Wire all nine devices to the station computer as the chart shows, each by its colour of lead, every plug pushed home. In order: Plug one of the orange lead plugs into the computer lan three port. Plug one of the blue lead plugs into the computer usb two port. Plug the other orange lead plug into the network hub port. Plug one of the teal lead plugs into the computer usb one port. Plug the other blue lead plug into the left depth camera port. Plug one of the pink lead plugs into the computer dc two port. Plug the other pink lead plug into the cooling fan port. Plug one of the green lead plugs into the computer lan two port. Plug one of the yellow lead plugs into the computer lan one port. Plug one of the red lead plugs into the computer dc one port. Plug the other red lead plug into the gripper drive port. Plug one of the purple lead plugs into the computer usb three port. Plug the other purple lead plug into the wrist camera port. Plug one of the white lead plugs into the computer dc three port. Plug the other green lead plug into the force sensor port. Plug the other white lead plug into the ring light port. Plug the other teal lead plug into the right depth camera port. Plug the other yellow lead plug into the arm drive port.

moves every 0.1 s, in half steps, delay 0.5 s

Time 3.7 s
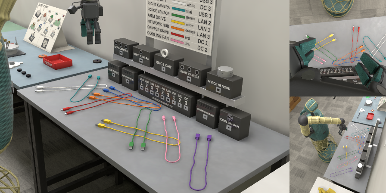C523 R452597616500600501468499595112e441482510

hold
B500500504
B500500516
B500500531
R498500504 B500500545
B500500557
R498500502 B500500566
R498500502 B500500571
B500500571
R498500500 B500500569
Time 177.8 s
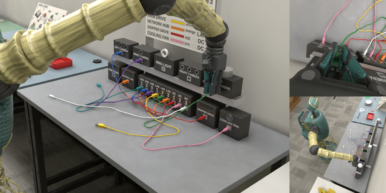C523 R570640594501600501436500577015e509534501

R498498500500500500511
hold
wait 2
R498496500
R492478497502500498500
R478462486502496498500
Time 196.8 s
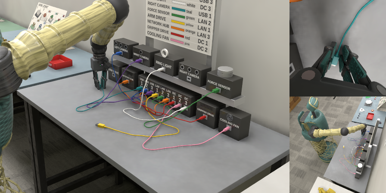C523 R448683713499600502410500457019e474565611

R495478492e509486487
R490452481502502500500
R478426462500506500500
R468416441498512500500e510416457
R472426418498520500500e514412444
R486446401498528502500e518414436
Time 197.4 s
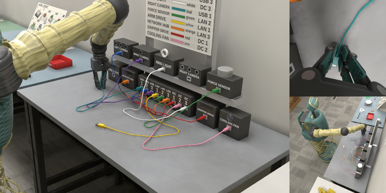C523 R448683713499600502410500457015e474565611

R516458396498532502500e527424425
R542462395498532500500e536434416
R560468399498532500500e539446412
R569470403498532500500e537452410
R573470404498530500500e535456408
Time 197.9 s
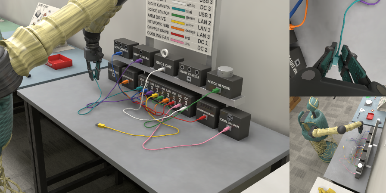C523 R441665698500600503405501468015e477547602

R573470406498530500500e531458404
R573472406498530500500e528464403
R573472406498530500500e526466401
R575470406498532500500e522468399
R575470406498532500500e518472398
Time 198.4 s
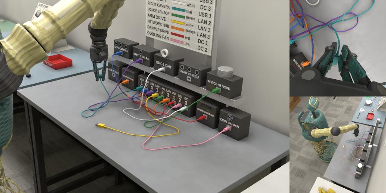C523 R454655671500600503400500497015e485529579

R575472408498530500500e516478398
R580472412498530500500e514484400
R588476419498532500500e512490404
R595480428498532498500e511498414
R605482441498532498500e513506428
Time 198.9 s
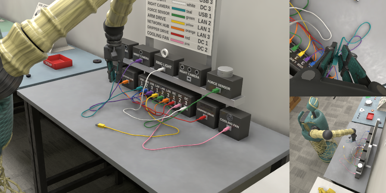C523 R474647645500600503403500525015e493519552

R612486455498532500500e513510444
R617492468498532500500e515516464
R619494480500530498500e514520478
R612498491500528498500e515522492
R600500496500524498500e514520503
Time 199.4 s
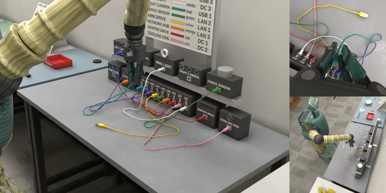C523 R497641624501600503414500552015e497515525

R575502503500516498500e511516511
R545504508e507512513
R521502508500502498500e503506512
Re501502506
hold
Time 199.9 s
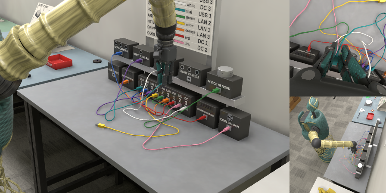C523 R528639617501600502432499573015e501520515

hold
hold
hold
R498500500
R496500500
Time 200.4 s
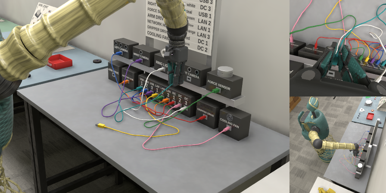C523 R537640618502600502436500577015e503523517

hold
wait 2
R516498515
R531498527
R531500527
R522502520
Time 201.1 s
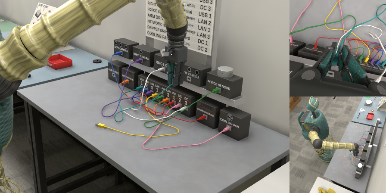C523 R536640618502600502436500577015e503523517

R516498515e505510512
R513496511e505510508
Re502504504
hold
R505500506
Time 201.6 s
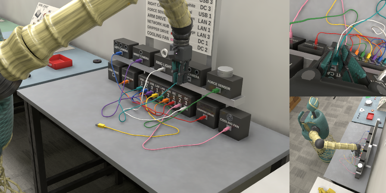C523 R541640622501600501436500577015e504525521

hold
hold
R507498507
R509498509
R511500511
R511500511
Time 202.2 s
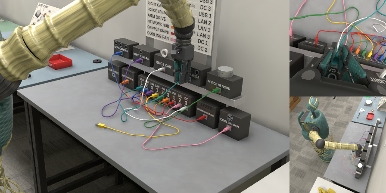C523 R544640624501600501436500577015e505527524

hold
R507498509
R509498509
hold
R505500506
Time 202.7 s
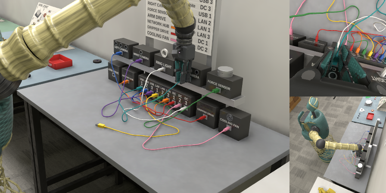C523 R545640625501600501436500577015e505527524

R502500504
hold
hold
R500500502500500500500
hold
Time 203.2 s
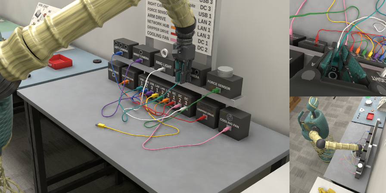C523 R545640625501600500436500577015e505527525

hold
hold
R500500500
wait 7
R500500500500500500511
hold
hold
hold
R496496500
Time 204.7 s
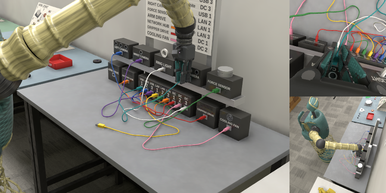C523 R545640625501600501436500577015e505527524

R489478495500498498500
R481460488502494498500
R461462470502478498500
R439478454500458500500e495488430
R429502453500446500500e503502431
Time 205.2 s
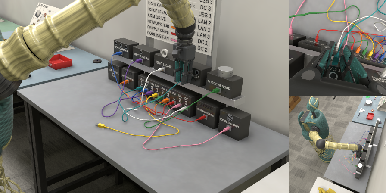C523 R545640625501600501436500577026e505527524

R426522463500442500500e507510445
R425538475500442500500e508516461
R424546480500444500500e511520473
R422548482502444500500e512522481
R422550484502444502500e513524487
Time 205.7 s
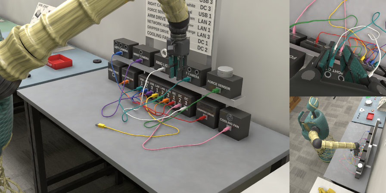C523 R538634620503600502427500568026e503522514

R424552484500444502500e513526493
R424550484500444502500e516528496
R424550484502444502500
R424550484502444502500
R424550484502444502500
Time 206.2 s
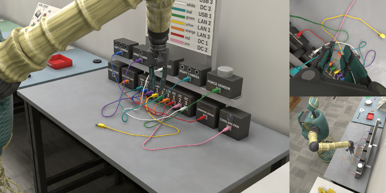C523 R516643611502600505401501516026e505526504

R422550484502444502530e515528513
R422550484502444502500
R424550484500444502500
R430548485500448502500
R437542488500454502500e513522529
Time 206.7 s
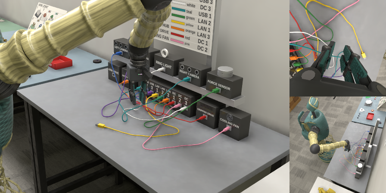C523 R495657607498600506407500463026e509532504

R451532489500464502500
R469520491502476502500
R483510496502488502500
hold
hold
